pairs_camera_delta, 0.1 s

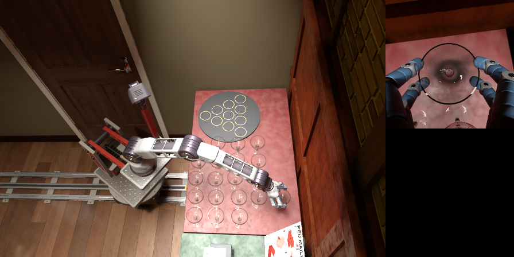R 488 380 1797, 60 52 61, -18 83 -53, 78, tips 18 -49 147, 18 45 147, -18 43 147, -18 -44 147. Base. Camera 1852, -13 -55 -82

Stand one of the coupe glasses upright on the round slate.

position x=+0 y=+0 z=+0 grip=-16 thumb thumb_x=+0 thumb_y=+5 thumb_z=+0 index index_x=+0 index_y=-15 index_z=-1 middle middle_x=+0 middle_y=-13 middle_z=-1 ring ring_x=+0 ring_y=+14 ring_z=-1 | base forward=+0 left=+0 turn_left=+0.0
